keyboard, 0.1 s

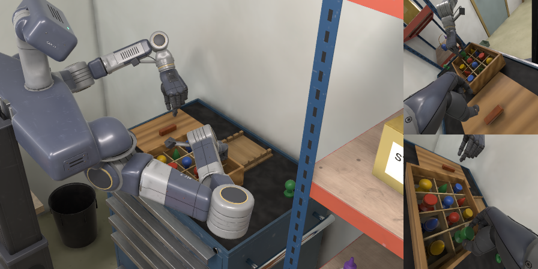R 31 1000 1204, 10 99 2, 18 -4 98, 17, tips 15 24 125, 15 69 125, 6 44 64, -10 43 57, -22 42 52. L -103 962 1483, 2 100 -3, -46 3 89, 18, tips 15 -24 124, 15 -70 125, 6 -43 74, -10 -40 66, -22 -39 59. Base. Camera 1090, 0 58 81, 100 0 0

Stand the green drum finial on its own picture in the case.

R> f8 x15
